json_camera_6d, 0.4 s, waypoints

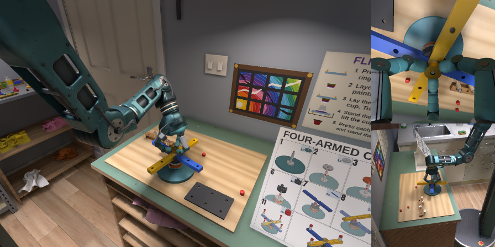R -40 102 720, 2 87 49, -68 -35 64, 23, tips 0 -20 136, 17 10 136, -17 10 136. Base. Camera 547, -1 -87 -50
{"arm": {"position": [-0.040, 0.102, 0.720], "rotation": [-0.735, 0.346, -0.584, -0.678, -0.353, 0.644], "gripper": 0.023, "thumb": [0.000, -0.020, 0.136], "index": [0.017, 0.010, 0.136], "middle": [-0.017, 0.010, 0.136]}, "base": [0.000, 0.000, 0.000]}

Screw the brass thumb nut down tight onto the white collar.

{"arm": {"position": [-0.038, 0.101, 0.720], "rotation": [-0.730, 0.346, -0.589, -0.684, -0.356, 0.637], "gripper": 0.020, "thumb": [0.000, -0.020, 0.135], "index": [0.016, 0.009, 0.136], "middle": [-0.017, 0.010, 0.136]}, "base": [0.000, 0.000, 0.000]}
